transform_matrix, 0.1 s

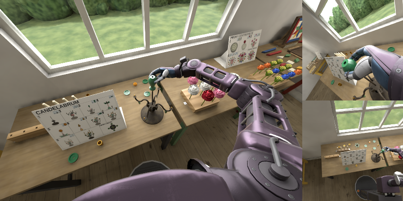R 516 -104 367, -39 88 -28, 92 34 -20, 35, tips 12 14 105, 20 61 106, 6 63 105, -9 36 47, -18 35 43. Base. Camera 122 -17 757, 56 -11 -82, -19 -98 0
matrix: 0.081 0.917 -0.391 0.516 0.341 0.343 0.875 -0.104 0.937 -0.205 -0.284 0.367; gripper: 0.035; thumb: 0.012 0.014 0.105; index: 0.020 0.061 0.106; middle: 0.006 0.063 0.105; ring: -0.009 0.036 0.047; little: -0.018 0.035 0.043
base: 0.000 0.000 0.000

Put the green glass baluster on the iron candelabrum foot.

matrix: 0.081 0.917 -0.391 0.517 0.341 0.343 0.875 -0.104 0.937 -0.204 -0.285 0.363; gripper: 0.021; thumb: 0.016 0.038 0.099; index: 0.019 0.049 0.102; middle: 0.005 0.049 0.101; ring: -0.009 0.035 0.047
